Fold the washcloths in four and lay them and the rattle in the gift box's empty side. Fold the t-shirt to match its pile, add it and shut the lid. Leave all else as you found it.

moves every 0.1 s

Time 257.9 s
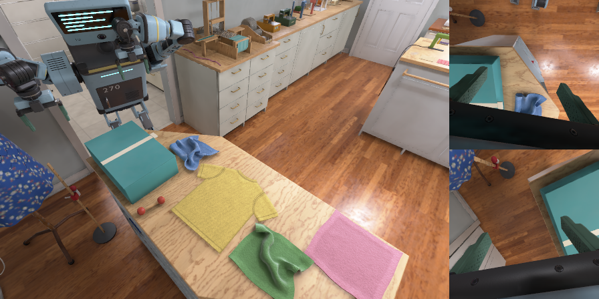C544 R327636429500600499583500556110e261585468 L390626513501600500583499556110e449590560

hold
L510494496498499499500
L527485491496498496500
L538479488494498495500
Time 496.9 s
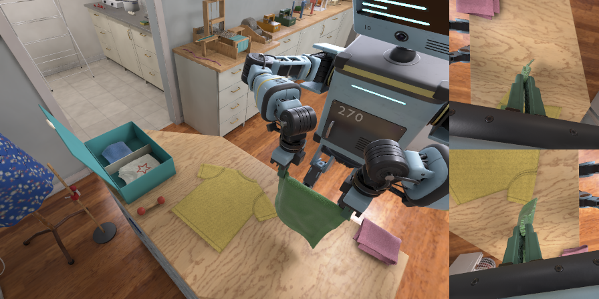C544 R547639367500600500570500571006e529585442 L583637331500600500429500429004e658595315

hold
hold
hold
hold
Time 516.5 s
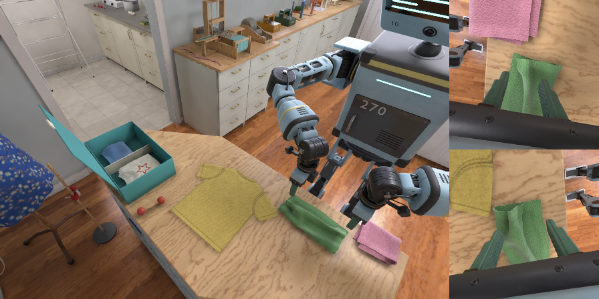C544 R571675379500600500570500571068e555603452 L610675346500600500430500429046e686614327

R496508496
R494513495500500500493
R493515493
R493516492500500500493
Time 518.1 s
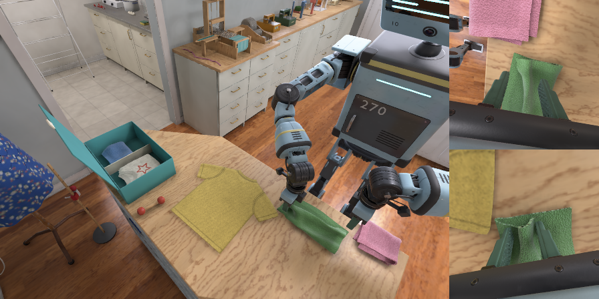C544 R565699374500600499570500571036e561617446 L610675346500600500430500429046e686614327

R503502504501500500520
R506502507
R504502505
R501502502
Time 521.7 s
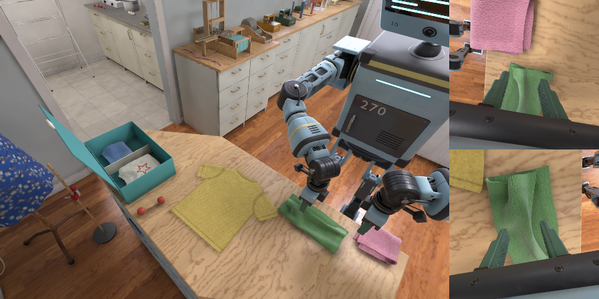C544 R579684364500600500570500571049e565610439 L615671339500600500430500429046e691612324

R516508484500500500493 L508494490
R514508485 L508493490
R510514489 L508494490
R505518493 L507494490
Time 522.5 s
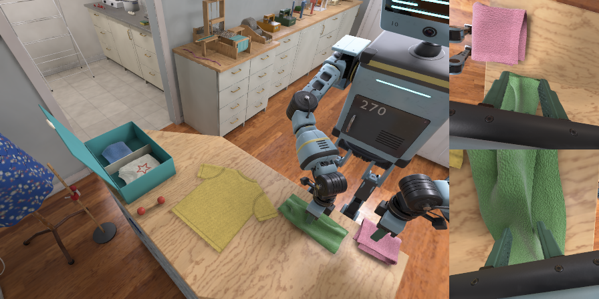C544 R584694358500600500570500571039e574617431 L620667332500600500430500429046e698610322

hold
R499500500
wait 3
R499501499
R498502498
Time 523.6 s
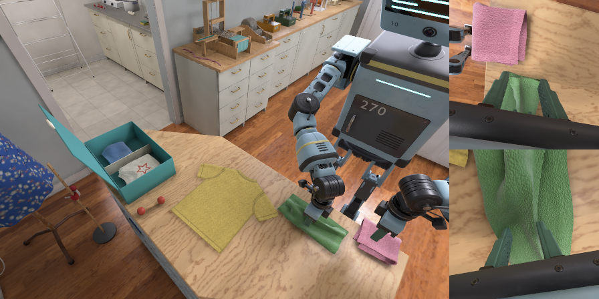C544 R582695356500600500570499571039e576618429 L620667332500600500430500429046e698610322

R496505496
R496505496
R498507498
R499507499
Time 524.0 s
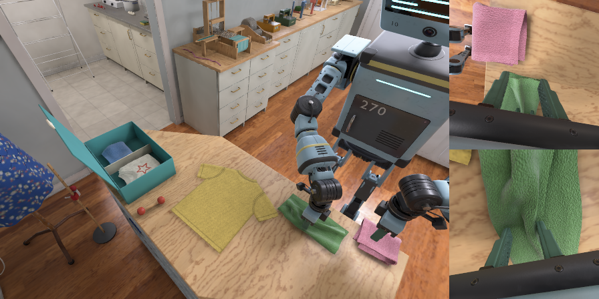C544 R580698354501600500570499571039e578620428 L620667332500600500430500429046e698610322

R499506499
R500504499
R500504500
hold
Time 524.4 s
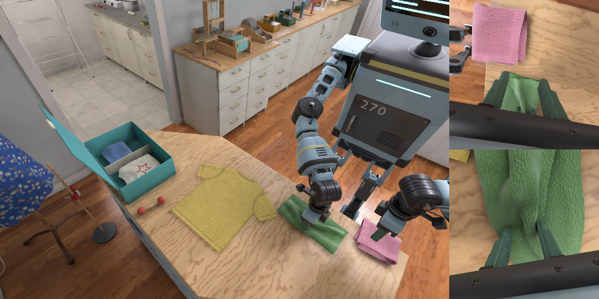C544 R580699354500600500570500571039e579621427 L620667332500600500430500429046e698610322

hold
R503502504500500500521
R506502507
R505503506
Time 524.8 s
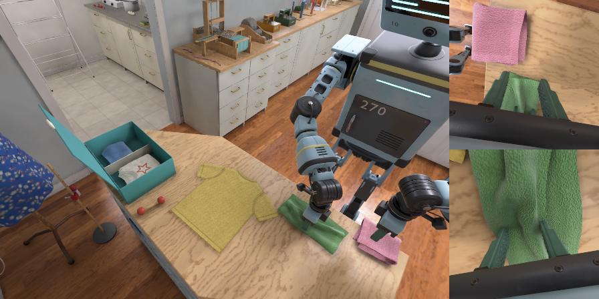C544 R581699355500600499570500572056e577621429 L620667332500600500430500429046e698610322

R501502503
R500502502501500500500
hold
hold
hold
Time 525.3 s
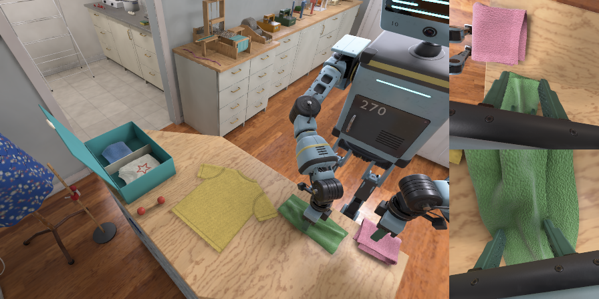C544 R582699356500600499570501572060e577620429 L620667332500600500430500429046e698610322

R503502505501500500520
R506502508e495496503
R504502506
hold
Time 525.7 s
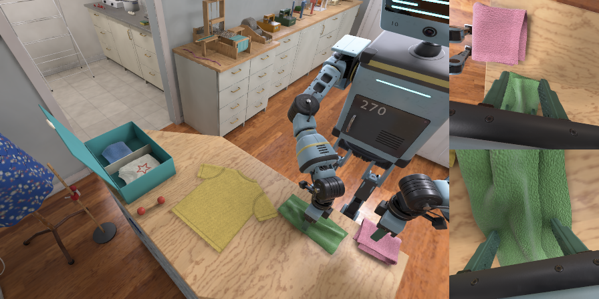C544 R583699357499600500570501572080e575619430 L620667332500600500430500429046e698610322

R501502501
hold
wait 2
R500493501500500499493
R498483502
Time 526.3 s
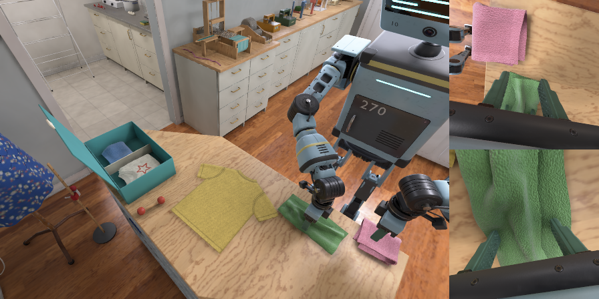C544 R583699358499600500570501572079e574619430 L620667332500600500430500429046e698610322

R495472502501500500493
R494465501501500500500
R495469501500500500494
R496479501
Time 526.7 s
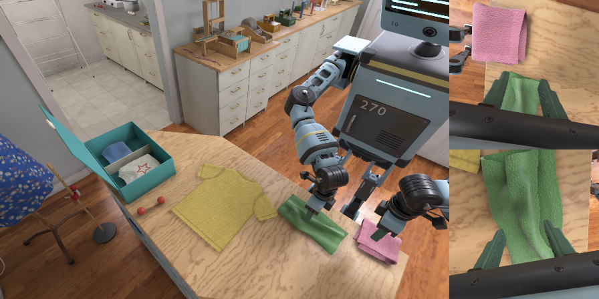C544 R581685358499600500570501572060e571612432 L620667332500600500430500429046e698610322

R498489501
R500496500
hold
R500500500
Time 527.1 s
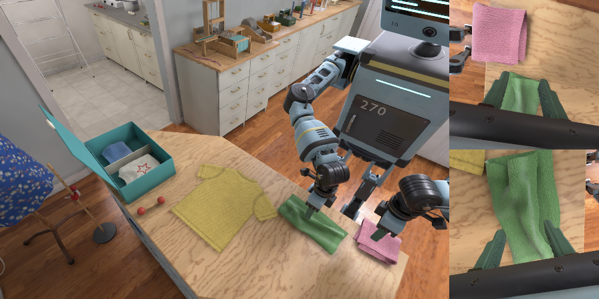C544 R581682358500600500570500572060e570610433 L620667332500600500430500429046e698610322

R500501500500500500493
R500504498
R501509495500500500493e508502494
R502514491e512506490
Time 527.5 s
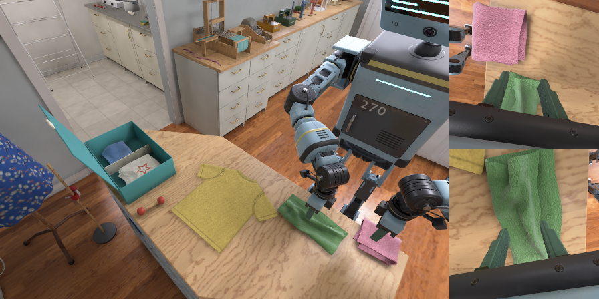C544 R581684358500600500570500571048e571611432 L620667332500600500430500429046e698610322

R503517488500500500493
R503520489
R502518489
R502520492
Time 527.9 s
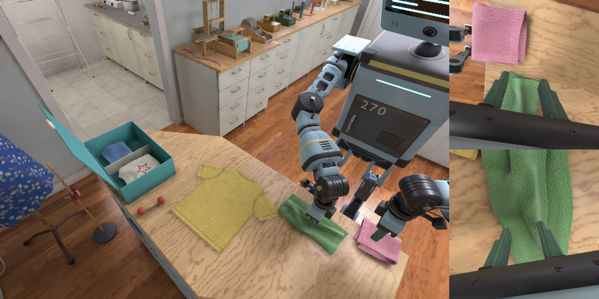C544 R582691352500600500570500571041e578616426 L620667332500600500430500429046e698610322

R502521496
R500516498
R500512500
R500506500500500500497
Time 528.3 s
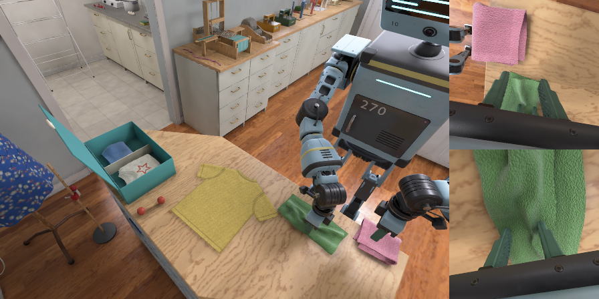C544 R582699351500600500570500571041e582621425 L620667332500600500430500429046e698610322

R500503500
hold
hold
hold
hold
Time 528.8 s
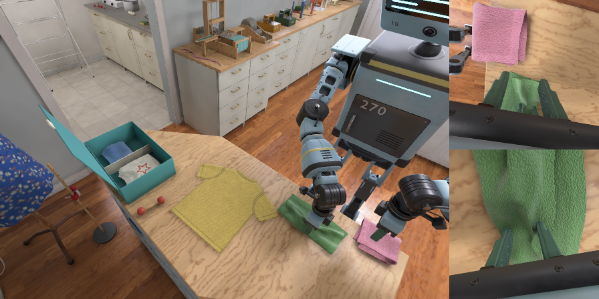C544 R582699351500600500570500572038e583621425 L620667332500600500430500429046e698610322

R503502504500500500522
R506503507
R505503506
hold
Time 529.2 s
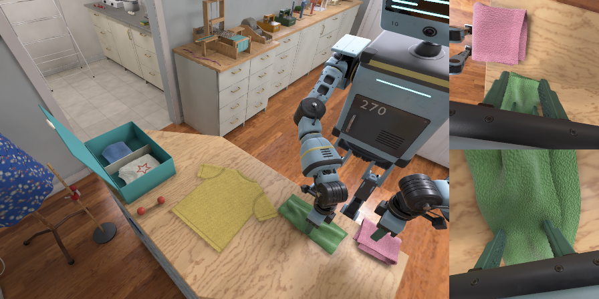C544 R584699353499600499570501572060e581621426 L620667332500600500430500429046e698610322

hold
hold
R500502501
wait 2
R504502504500500499520
R506502507
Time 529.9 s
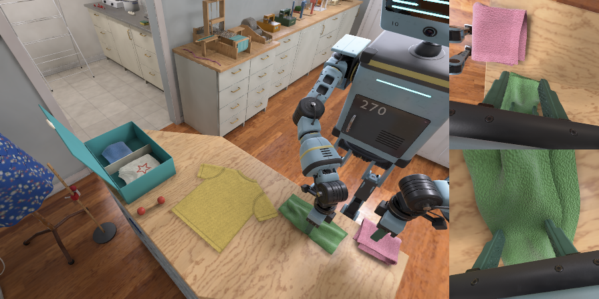C544 R585699354500600499570500572071e580621427 L620667332500600500430500429046e698610322

R505502506501500500500
hold
L500500499
hold
hold
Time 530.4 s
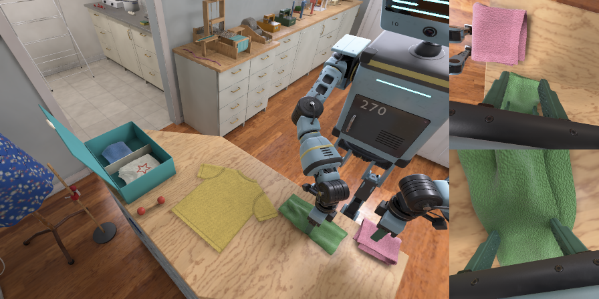C544 R586699354500600500570501572079e579620427 L620667332500600500430500429046e698610322

hold
R500494501e497493500
R499486502e494488501
R494480505
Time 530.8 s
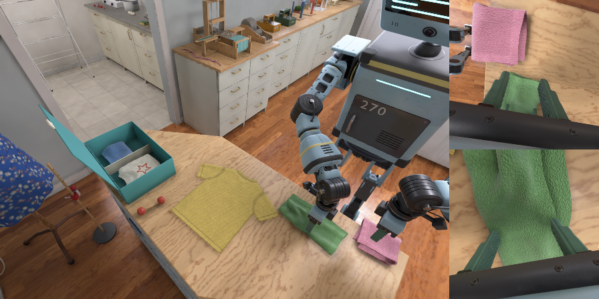C544 R585695355500600500570500572080e577618428 L620667332500600500430500429046e698610322

R489477508
R480484514
R473491520
R469494522
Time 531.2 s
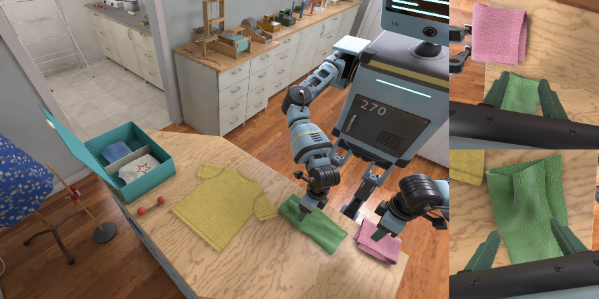C544 R576688362500600500570500572080e569613435 L620667332500600500430500429046e698610322

R471495520e480493521
R476496517e485493517
R484497512
R491499506
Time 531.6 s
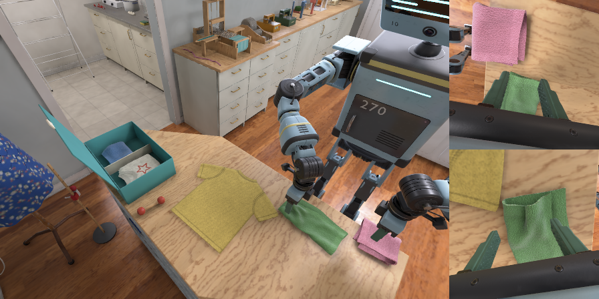C544 R567687369500600500570500572080e562611442 L620667332500600500430500429046e698610322

hold
hold
hold
R500500500500500500493
hold
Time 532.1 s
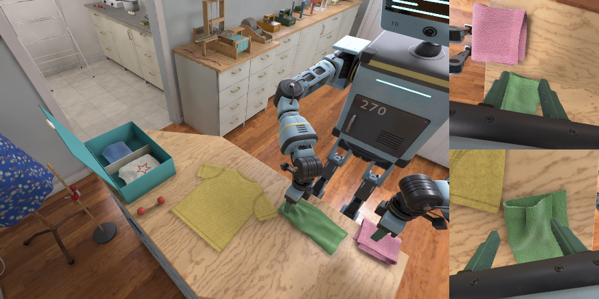C544 R566687369500600500570500572076e562611443 L620667332500600500430500429046e698610322

R500500500500500500493
R500500500500500500493
R501500500500500500493
R500500500500500500493
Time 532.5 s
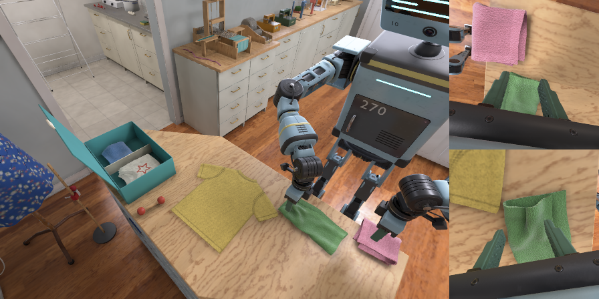C544 R566687369500600500570500572062e562611443 L620667332500600500430500429046e698610322

R500500500500500500493
R500500500500500500493
R500500500500500500493
R500500500500500500493
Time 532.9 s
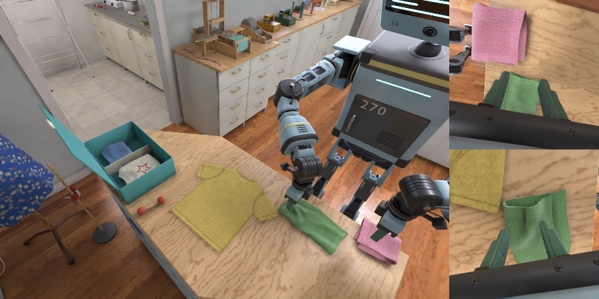C544 R566687369500600500570500572048e562611443 L620667332500600500430500429046e698610322

R500500500500500500493
R500500500500500500495
R500501500
R501505500
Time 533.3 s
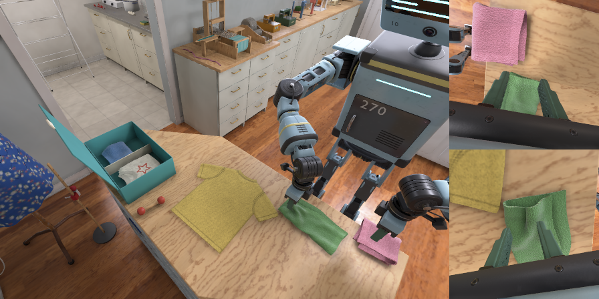C544 R566687369500600500570500572040e562611443 L620667332500600500430500429046e698610322

R501509501
R501513502
R501517501
R501519501
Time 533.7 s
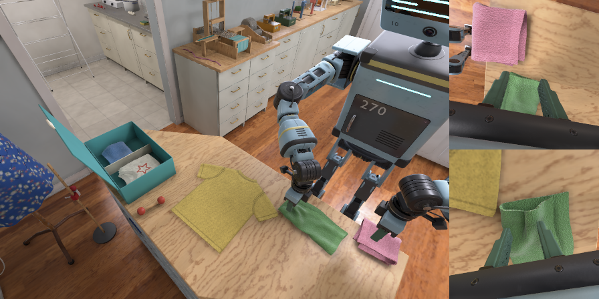C544 R567692369500600500570500572040e563614442 L620667332500600500430500429046e698610322

R501518500
R500515500
R500511500
R500505500
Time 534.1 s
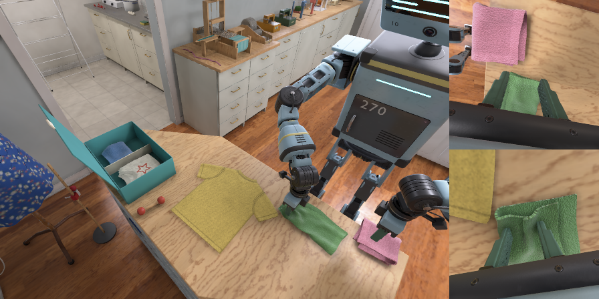C544 R567699369500600500570500572040e564618442 L620667332500600500430500429046e698610322

hold
hold
R503503504500500500520
R506502507
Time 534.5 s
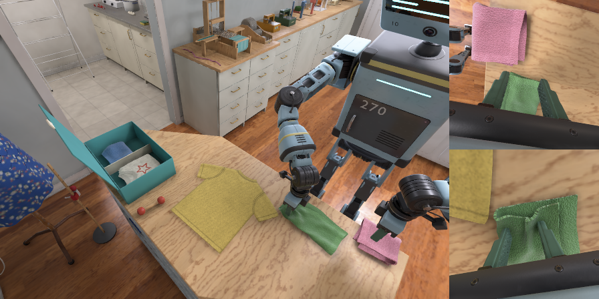C544 R568699370500600500570501572049e564618442 L620667332500600500430500429046e698610322

R505502506
hold
hold
R501502501
Re500498499
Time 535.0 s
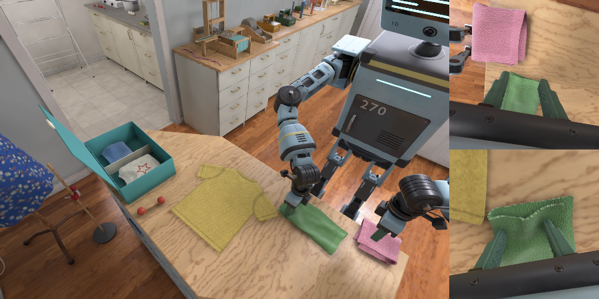C544 R569699371499600500570501572059e563618443 L620667332500600500430500429046e698610322

hold
hold
R504502505500500499520
R507502507
